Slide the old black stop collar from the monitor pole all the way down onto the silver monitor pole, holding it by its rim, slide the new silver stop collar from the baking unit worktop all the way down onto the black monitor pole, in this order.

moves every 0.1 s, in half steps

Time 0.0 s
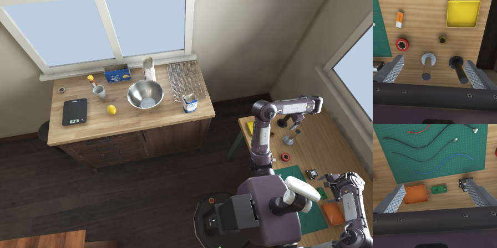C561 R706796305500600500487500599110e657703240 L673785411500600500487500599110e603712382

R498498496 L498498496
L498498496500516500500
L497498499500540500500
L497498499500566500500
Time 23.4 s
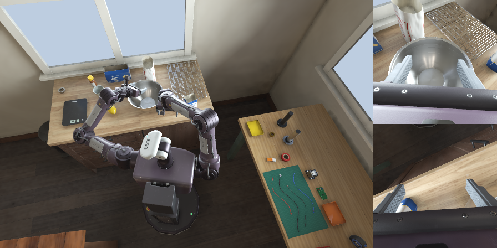C561 R476796426500600500401500511110e531703362 L430773465537558573589500455080e363773374

B504558515
B503556515
B503554515
B503552514
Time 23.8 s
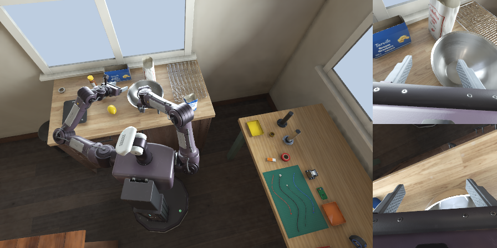C561 R446796430500600500400500507110e504703368 L399773467533558575591500459080e336773373

B503549513
B503545512
B503540511
B502535509
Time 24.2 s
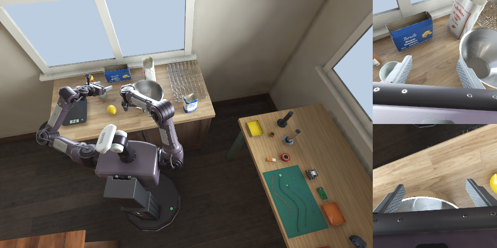C561 R423796432500600500400500503110e482703373 L374773468531558576593500462080e314773371

B502529508
B502523506
B501518505
B500511503
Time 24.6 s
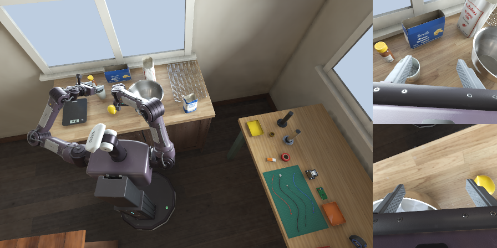C561 R412796433500600500400500501110e470703375 L362773467529558576593500464080e302773370

B500505501
hold
hold
hold
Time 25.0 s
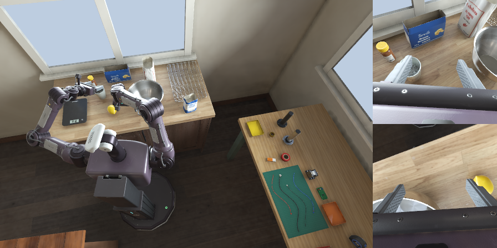C561 R412796433500600500400500501110e469703375 L362773467529558576593500464080e301773370

hold
hold
hold
hold
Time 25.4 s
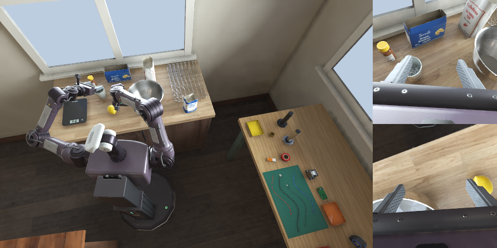C561 R411796433500600500400500501110e469703375 L361773467529558576593500464080e301773369

hold
L482504501500496500500
L458514507500490500500
L433522513500484500500
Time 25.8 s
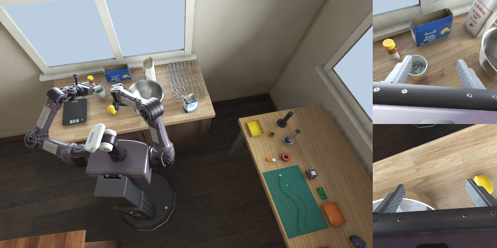C561 R411796433500600500400500501110e469703375 L355775469526558578595500469080e299773367

L413528517500480500500
L401532520500478500500
L399534520502478500500
L399534520502478502500
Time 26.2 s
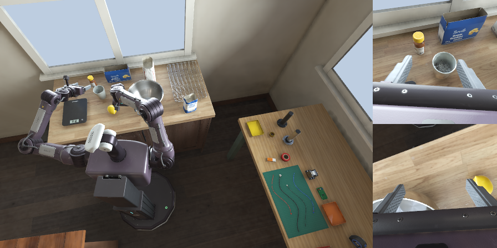C561 R411796433500600500400500501110e469703375 L333783474512558581599500485080e296771356

L399534520500476502500
L399534520500476500500
L397534520500476500500
L397534518500476500500
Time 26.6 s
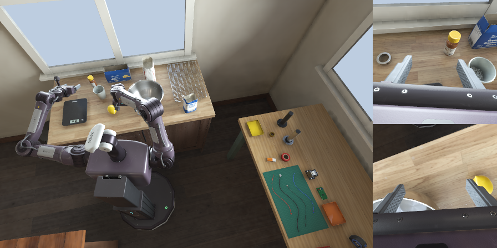C561 R411796433500600500400500501110e469703375 L310791479498558581600500503080e296770352

L399534518502478500500
L399534518502478502500
L399534520500476502500
L404538524500476500500
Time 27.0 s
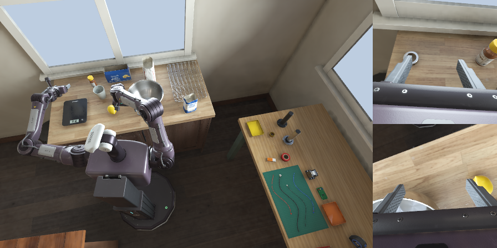C561 R411796433500600500400500501110e469703375 L287799484483558580598500520080e296772354

L412544525500478500500
L432548529500484502500
L454552534502492502500
L473558536
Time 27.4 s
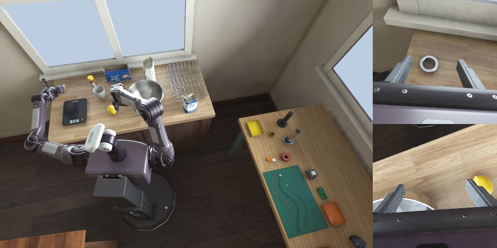C561 R411796433500600500400500501110e469703375 L272811492476557578595500530080e298778361

L485558537500498500500
L495546533
L500532524
L501512510
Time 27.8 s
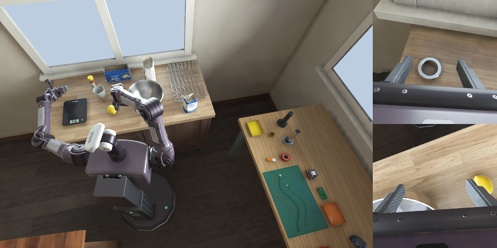C561 R411796433500600500400500501110e469703375 L270821498475558578595500530080e302783369

hold
hold
L504496498
L502500500
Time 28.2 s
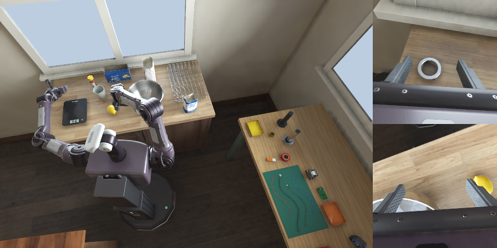C561 R411796433500600500400500501110e469703375 L270821498475558578595500530080e302784370

L494510500
L486518499
L488522501
L496522502500500500494
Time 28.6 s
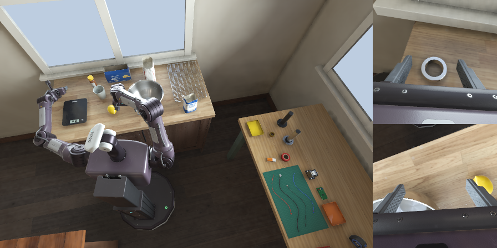C561 R411796433500600500400500501110e469703375 L267826499475558578595500530080e303785371

L502518502
L502510500500500500486
L502508500
L502506500
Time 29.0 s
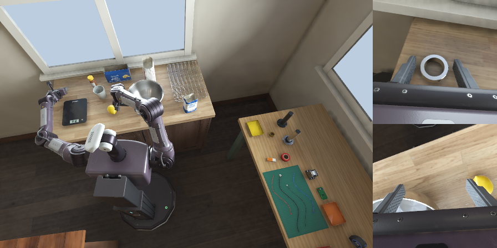C561 R411796433500600500400500501110e469703375 L267829500476558578595500530066e304786372

L502502500
hold
hold
L502496496502500502460
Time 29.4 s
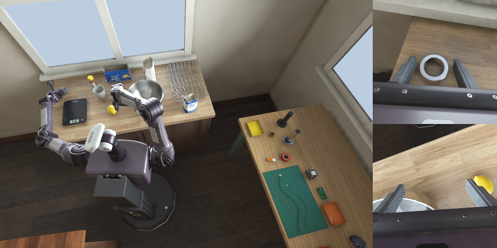C561 R411796433500600500400500501110e469703375 L267829500475558578595500530066e304786373

L502496496502500502460
L502498496500500500460
hold
L504498498500500500460
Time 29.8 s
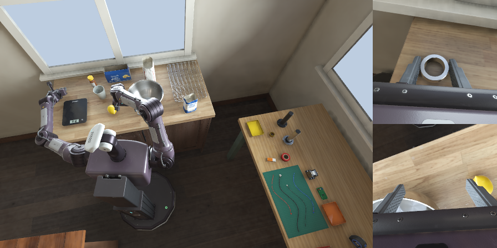C561 R411796433500600500400500501110e469703375 L267829500475557578595500530049e304786372

L504498498500500500490
L504498498500500500490
L504498498500500500490
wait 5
L503478492
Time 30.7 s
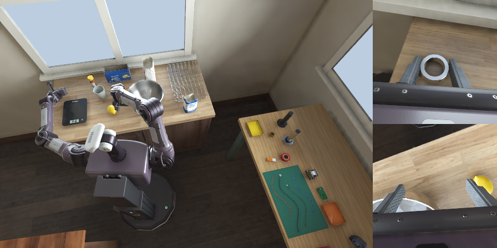C561 R411796433500600500400500501110e469703375 L267829500475557578595500530049e304786372

L507456485
L506428479
L512410473
L520400468
